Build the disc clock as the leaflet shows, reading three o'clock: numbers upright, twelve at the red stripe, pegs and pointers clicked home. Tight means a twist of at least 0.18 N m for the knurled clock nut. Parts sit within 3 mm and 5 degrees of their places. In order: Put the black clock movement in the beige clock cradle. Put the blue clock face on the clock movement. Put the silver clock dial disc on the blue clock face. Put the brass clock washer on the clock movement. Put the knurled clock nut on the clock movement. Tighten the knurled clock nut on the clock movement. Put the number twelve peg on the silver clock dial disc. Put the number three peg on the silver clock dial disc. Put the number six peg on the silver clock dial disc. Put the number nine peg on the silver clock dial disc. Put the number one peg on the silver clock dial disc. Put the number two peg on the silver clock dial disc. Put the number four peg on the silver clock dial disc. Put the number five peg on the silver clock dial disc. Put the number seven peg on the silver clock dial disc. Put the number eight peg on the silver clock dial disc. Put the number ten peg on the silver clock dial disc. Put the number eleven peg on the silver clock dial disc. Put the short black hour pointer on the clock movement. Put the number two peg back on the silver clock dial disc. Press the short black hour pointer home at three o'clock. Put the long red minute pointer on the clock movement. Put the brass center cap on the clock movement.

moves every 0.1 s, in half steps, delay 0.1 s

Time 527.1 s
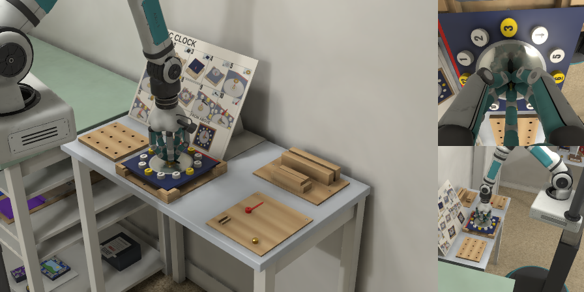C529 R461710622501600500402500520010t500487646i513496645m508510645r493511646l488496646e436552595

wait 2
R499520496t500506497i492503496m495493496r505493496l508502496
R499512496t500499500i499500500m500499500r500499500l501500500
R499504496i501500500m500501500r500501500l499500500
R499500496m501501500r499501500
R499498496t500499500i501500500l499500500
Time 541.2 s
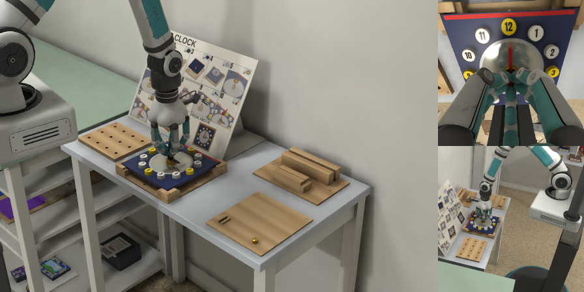C529 R461705622500600500480500402010t500488646i512496646m508511646r492511646l488496646e434549593

hold
hold
R501504497
R501510497
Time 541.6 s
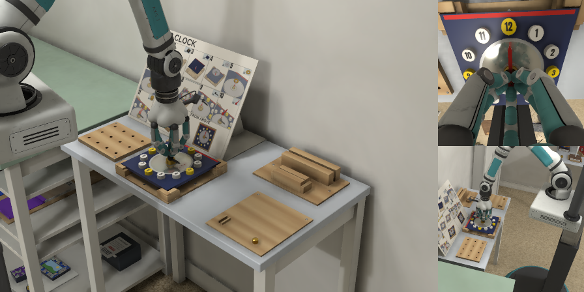C529 R461706622500600500481500402010t500488646i512496646m508511646r492511646l488496646e434549593

R499512496
R499510496
R499514496
R499516496500498500500
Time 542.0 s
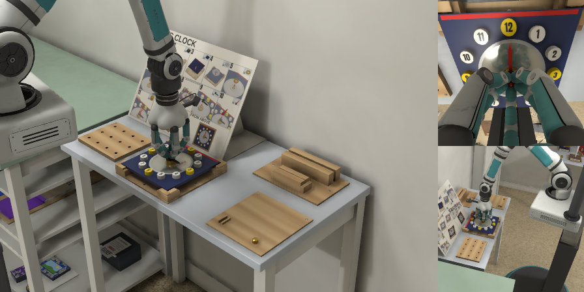C529 R461707622500600500480500402010t500488646i512496646m508510646r492511646l488496646e435550594

Rt500511494i484506490m490487490r510487491l516506490
hold
hold
R499506496t500506497i492503495m495493495r506493495l508503495
R499500496t500499500i500500501m500499500r501500500l501500500
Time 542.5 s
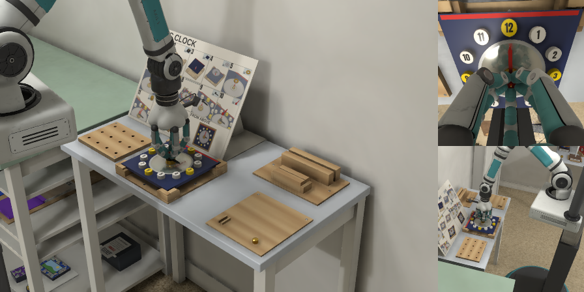C529 R461707622500600500481500402010t500488646i512496646m507511646r491511646l488496646e435550594

R499500496i501500500m501500500r500501500l500499500
R499498496l500499500
R501480496500496500500t500500499i500500499m500501499r500501499l499500499
R504462488500490500500t500499499i501500499
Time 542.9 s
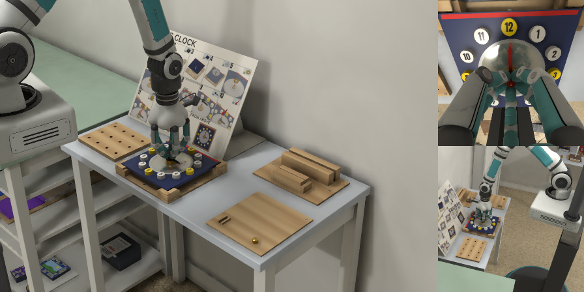C529 R461706622500600500482499402013t500486646i513495646m509511646r491512646l486495646e434549593

R524462460502480499500t500495500i504499500m502504500r497504500l495499500
R545474429502470499500t500494501i506499501m503505501
R559488414500462500500t500495501m503504501l495498501
R560498407498456501500r499502501
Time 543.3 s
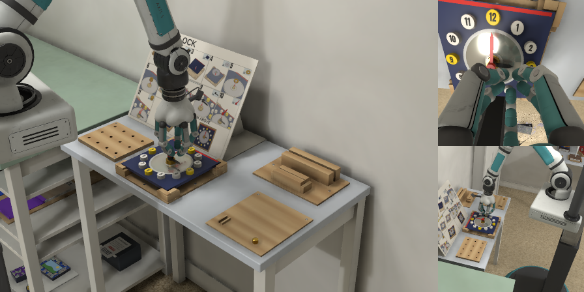C529 R470700609500600500503500400023t500480646i518494647m511516646r488516646l482494646e437544583

R562502406500450500500i502499500r499501501
R562504406500448500500m501501500l499500500
R560504407499446498500
R560502407499446498500
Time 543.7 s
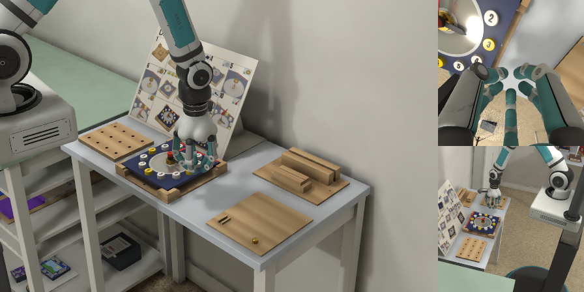C529 R483701589499600500541501409025t500479647i520493647m512517646r488517647l480493647e446545571

R562502406499446498500
R562502406499448498500
R560502405500452500500
R560502407500454500500
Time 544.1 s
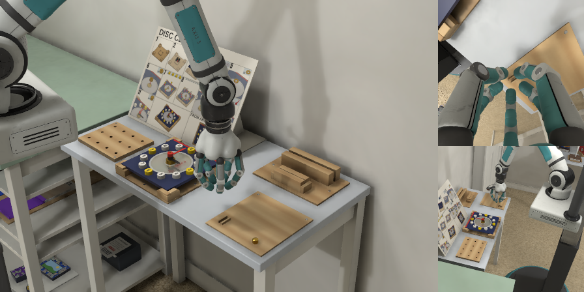C529 R497702568499600501572501430025t500479647i520493647m512517646r488517647l480494647e453548558

R560502407497460499500
R559506409497468499500
R555520415499478498500
R547538424499490498500
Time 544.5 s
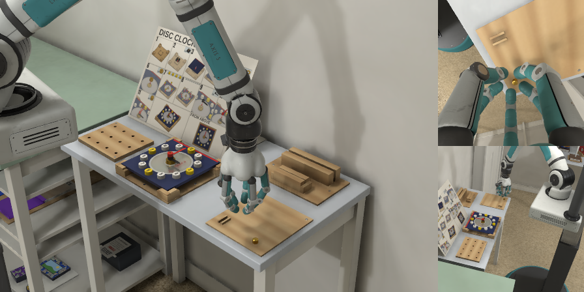C529 R510704549500600501587501450025t500479647i520493647m512517646r488517647l480494647e459554547

R529548451
R510546481
R501528497
R498508501
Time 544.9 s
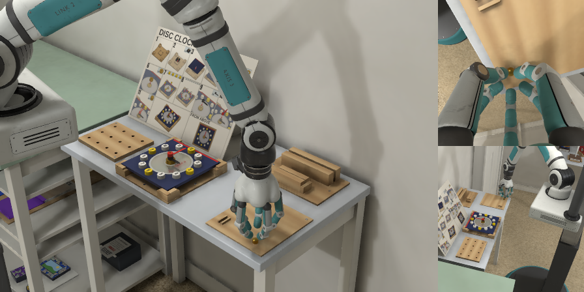C529 R515713542500600500587500451025t500479647i520493647m512517646r488517647l480494647e464562543

hold
hold
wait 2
R496498501
R497498503
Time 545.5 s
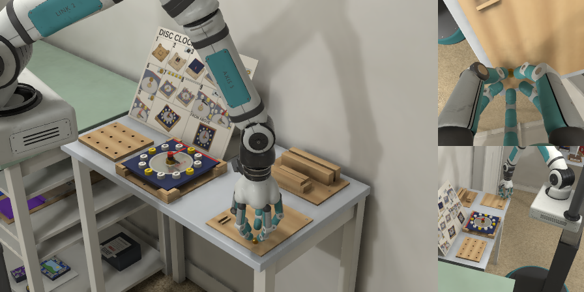C529 R515713542500600500587500451025t500479647i520493647m512517646r488517647l480494647e464562543

hold
R498498501
hold
hold
R497514499500498500500
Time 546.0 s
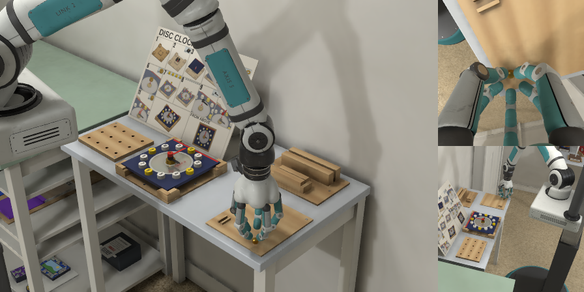C529 R514713543500600500587500451025t500479647i520493647m512517646r488517647l480494647e464562543

R497528499
R497526499
R498516501
R498508501
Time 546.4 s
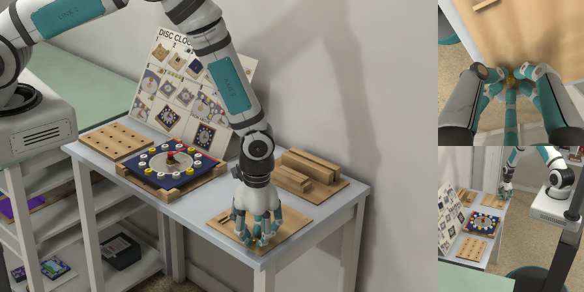C529 R514719543500600500588500452025t500479647i520493647m512517646r488517647l480494647e466566543

hold
Rt500499500r500501500
hold
Rt500501500i499501500m500499500r501499500l501500500
Rt500505500i496502500m498496500r503496500l505502500
Rt500509500i492503500m495494500r505493500l508503500
Rt500505500i496502500m494492500r503496500l505502500
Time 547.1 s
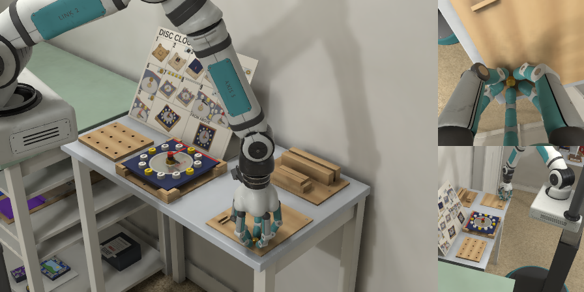C529 R514719543500600500588500452018t500484647i516494647m511514647r490514647l484495647e466566543

Rt500505500i495502500m497496500r503496500l505502500
Rt500501500i499500500m500499500r501499500l501500500
R496502499t500506497i492502496m496495496r505493496l508502496
Rt500510493i486505490m491488490r509487490l515504490
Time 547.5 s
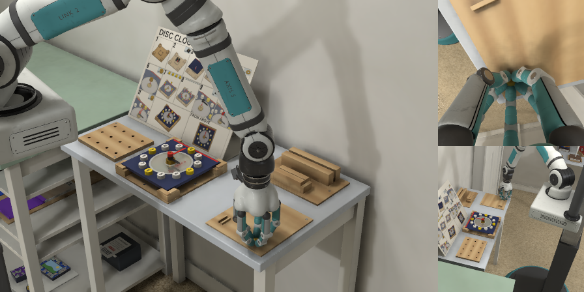C529 R514719543500600500588500452011t500487647i513496647m508511647r492511647l487496647e466566543

R496498499t500513491i482506487m489485487r511484487l518506487
R497480499t500512492i483505489m489486488r511485488l517506488
R498458501t500512493i484505490m490487490l516506489
R494430506
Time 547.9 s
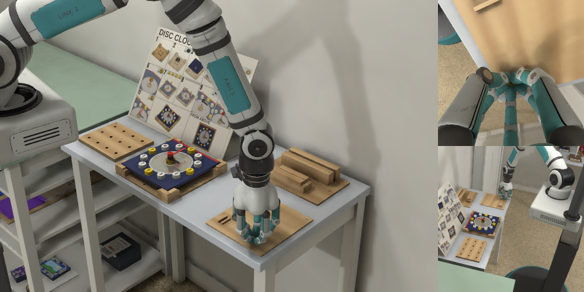C529 R514715543500600500588500452008t500488645i511496645m507510645r493510646l488496645e464563543

R487414517
R472424542
R453450565
R444474581
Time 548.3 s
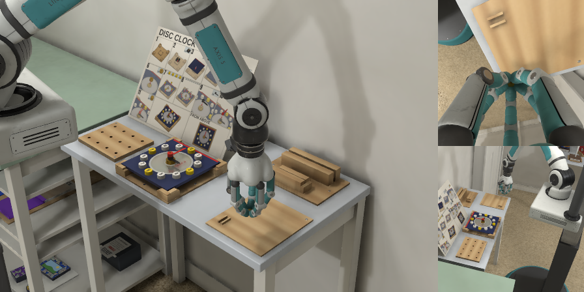C529 R508700551501600500588500452008t500488645i511496645m507510645r493510646l488496645e456550548

R441490586
R441498586
R441500585
R439500585
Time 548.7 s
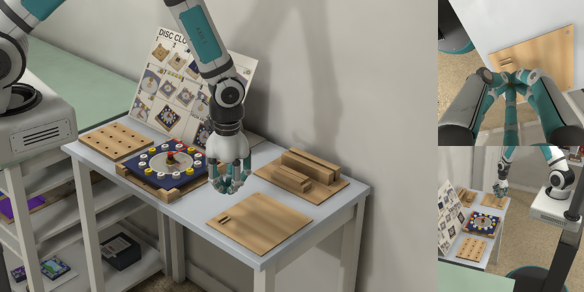C529 R496699570500600499587499452008t500488645i511496645m507510645r493510646l488496645e450546560

R440498587
R441498586
R441498585
R441498585
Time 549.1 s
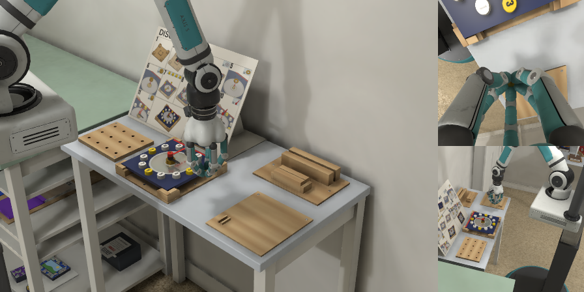C529 R483699589500600499587499452008t500488645i511496645m507510645r493510646l488496645e444544572

R441498585
R441498586
R441498586
R443498584
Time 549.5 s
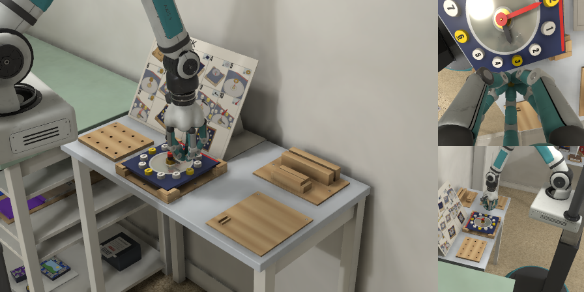C529 R470699609501600499587499452008t500488645i511496645m507510645r493510646l488496645e436543583

R447502578
R460514555i485506490m489487490r510485488l516505489
R477524530
R493518509
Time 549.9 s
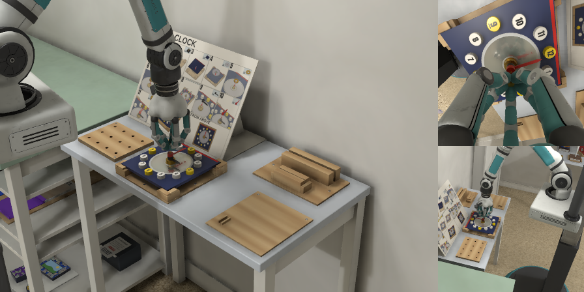C529 R461702621500600499587499451008t500488645i511496645m507510645r492510645l488496645e432546592

hold
R499498496
hold
R499498498
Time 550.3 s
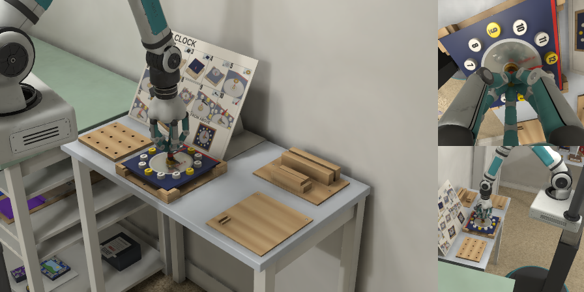C529 R461703622500600500588500452008t500488645i511496645m507510645r492510645l488496645e432547592

hold
R501498496
R502498495
hold
hold
